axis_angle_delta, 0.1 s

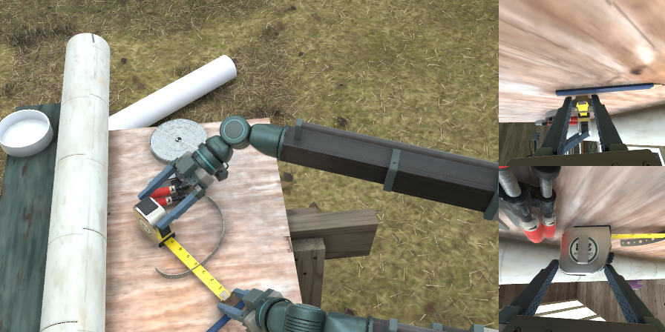R 943 62 71, 51 74 -45, -81 59 5, 80. L 722 175 19, 68 -30 -67, 40 92 -1, 33. Camera 496 651 1070, 23 -59 -77, -93 -36 0

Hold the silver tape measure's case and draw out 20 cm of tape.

right position: -0.3 0.3 -0.2; rotation: -0.67 -0.75 -0.01 8.6
left position: 0.0 0.0 0.0; rotation: -0.94 0.24 -0.23 0.3; gripper: 0.0
